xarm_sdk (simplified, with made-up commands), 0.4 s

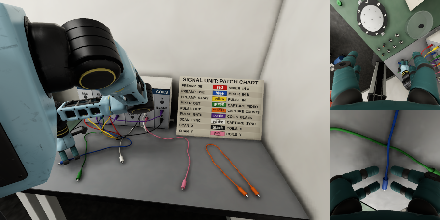R 365 -123 4, 1 -4 -100, -99 -17 0, 20, tips 19 -18 109, 19 18 109, -19 19 108, -19 -18 109. L 547 107 361, 0 0 -100, 29 -96 0, 112, tips 19 66 131, 19 -66 131, -19 -66 131, -19 66 131. Base. Camera -256 -198 520, 76 -44 -48, -49 -87 3
right.set_servo_cartesian([364.8, -123.4, 4.3, -180.0, -2.5, -80.1])
right.set_gripper_position(150)
right.move_thumb(18.6, -18.1, 108.9)
right.move_index(18.6, 17.7, 108.7)
right.move_middle(-18.6, 18.9, 108.4)
right.move_ring(-18.6, -18.1, 108.6)
left.set_servo_cartesian([547.2, 107.0, 361.2, -180.0, 0.2, 17.0])
left.set_gripper_position(850)
left.move_thumb(18.6, 66.1, 131.0)
left.move_index(18.6, -66.1, 131.0)
left.move_middle(-18.6, -66.1, 131.0)
left.move_ring(-18.6, 66.1, 131.0)
base.move(0.0, 0.0, 0.0)

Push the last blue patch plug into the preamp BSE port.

right.set_servo_cartesian([364.7, -123.4, 15.3, -180.0, -2.5, -80.1])
right.set_gripper_position(200)
right.move_thumb(18.6, -20.9, 109.1)
right.move_index(18.6, 21.6, 109.4)
right.move_middle(-18.6, 21.0, 108.8)
right.move_ring(-18.6, -21.2, 109.0)
left.set_servo_cartesian([547.1, 106.9, 361.3, -180.0, 0.2, 17.0])
